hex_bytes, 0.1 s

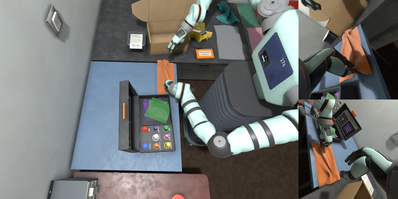R 152 709 595, -8 100 -5, -81 -9 -58, 29, tips 13 19 104, 18 60 105, 3 60 105. L 125 856 425, -8 100 1, 43 4 -90, 0, tips 11 -28 105, 18 -39 104, 4 -34 103. Base. Camera 870, 2 92 39, 100 -2 0

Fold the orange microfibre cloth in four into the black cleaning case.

800800800800800800A4C800800800800800800800800800800800800800800800FEA800800800800800800800800800800800800
